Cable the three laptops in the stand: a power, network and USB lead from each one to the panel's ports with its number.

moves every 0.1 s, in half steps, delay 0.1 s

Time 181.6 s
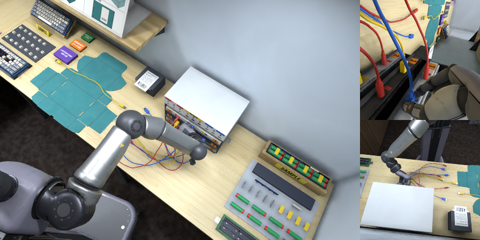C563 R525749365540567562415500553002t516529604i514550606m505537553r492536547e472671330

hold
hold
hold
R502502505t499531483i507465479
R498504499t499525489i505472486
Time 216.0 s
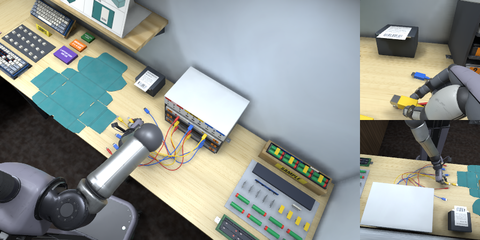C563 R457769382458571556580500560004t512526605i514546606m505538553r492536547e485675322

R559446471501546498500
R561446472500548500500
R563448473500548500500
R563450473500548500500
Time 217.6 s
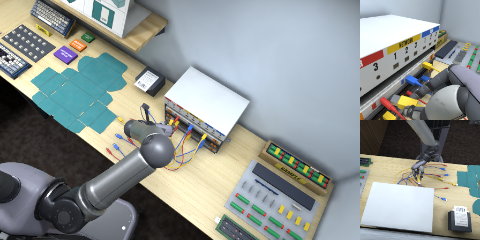C563 R505738364530572563590500457004t512526605i514546606m505538553r492536547e493654304

R540470486500530500500
R523480492
hold
R503494499501504498500
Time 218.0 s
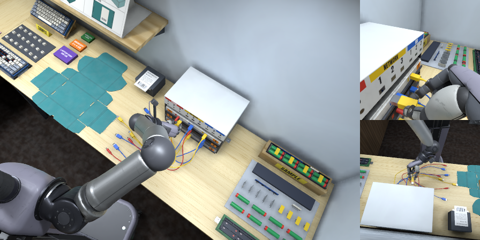C563 R511734362540572558582500443004t512526605i514546606m505538553r492536547e494653301

hold
R498498499
hold
R501502503501502503500
R510504508503508504500
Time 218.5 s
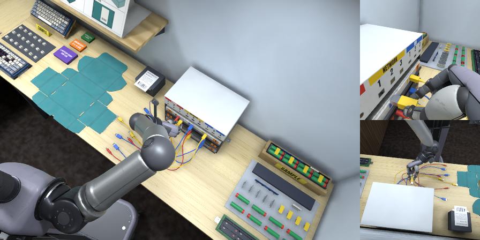C563 R512734362541571557581500442004t512526605i514546606m505538553r492536547e494653301

R514504512503512506500
R513504514504512505500
R513502514503508504500
R510500515
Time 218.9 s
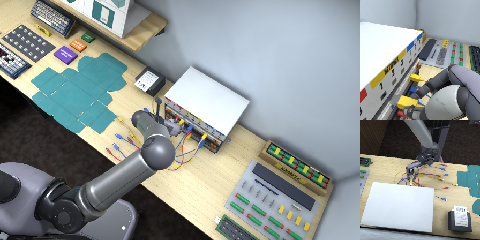C563 R514734364542571556578503438004t512526605i514546606m505538553r492536547e494654302

R507498513
hold
R501498503
hold
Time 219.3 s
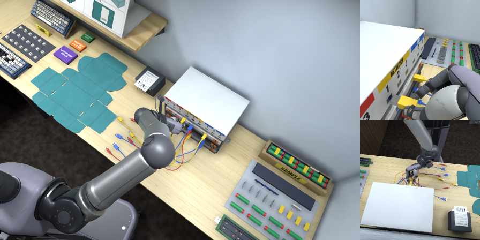C563 R516735366542572556577504436004t512526605i514546606m505538553r492536547e494655303

hold
hold
Rt504525490
hold
R497498501
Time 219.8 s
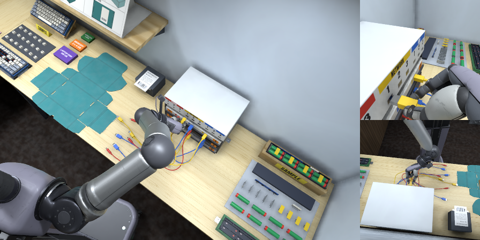C563 R516735366542571556577504437004t512526605i514546606m505538553r492536547e494655303

hold
R498498504
R500498504
R502500505
R502500505
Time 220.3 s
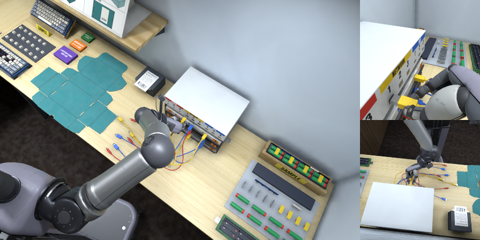C563 R516735366542571556577504437004t512526605i514546606m505538553r492536547e494655304

R502500505
R502498505
hold
hold
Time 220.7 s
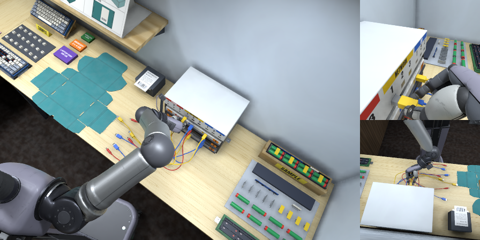C563 R516735367542571556577504436004t512526605i514546606m505538553r492536547e493655304

hold
hold
R501502503512500491500t505528488i506472485
R503504504526502482500t506535482i507466478
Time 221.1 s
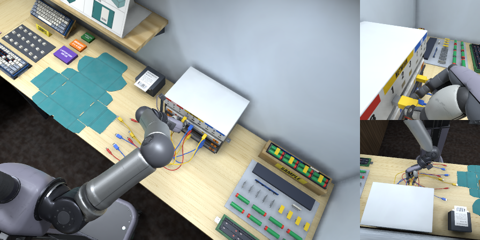C563 R517735367542571556577504436004t512526604i514546606m505538553r492536547e493655304

R502506505536502476500t507536481i508465477
R502506508540502474500
R501506510541502475500
R502506513540502474500
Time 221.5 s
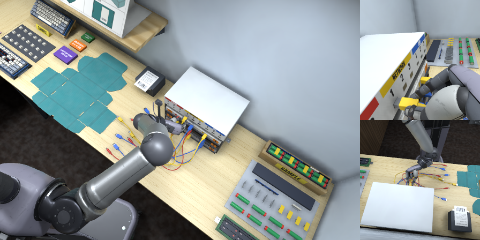C563 R517735368551554567577507436003t510527604i514547606m505538553r492536547e493658306

R500504512528502481500
Rt507536482i508464477
hold
R503498511504500497500
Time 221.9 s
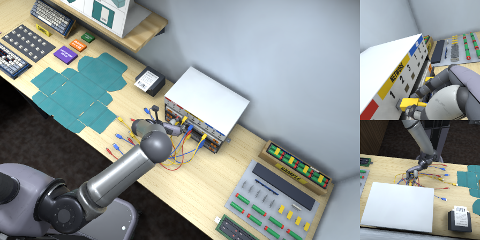C563 R517736368556539573577509437002t510527604i513547606m505538553r492536547e492662310

hold
Ri509462476
hold
hold
R506498515504500497500
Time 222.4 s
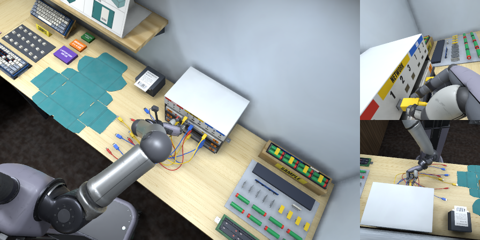C563 R517736368556538574577509437002t509529604i513548607m505538553r492536547e492662310

R507500520506502494500
R510500524506504494500
R512500527
R515500531
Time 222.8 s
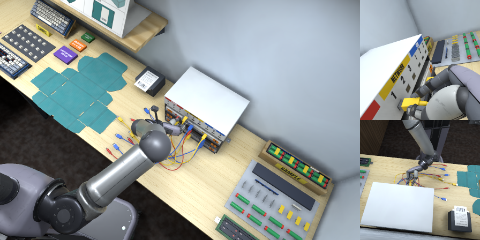C563 R517735368558536574576509436001t508530604i513549607m505538553r492536547e492663311

R515500531503502499500
hold
R508500518
hold
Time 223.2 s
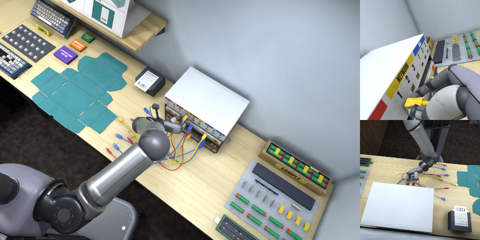C563 R518735371559534573575509435001t507529603i513549607m505538553r492536547e491664312

hold
R501502507
R495502497
R493502496t508525489i506470484m500500502r500499502
Rt506508497i502490495m500499505r500499504
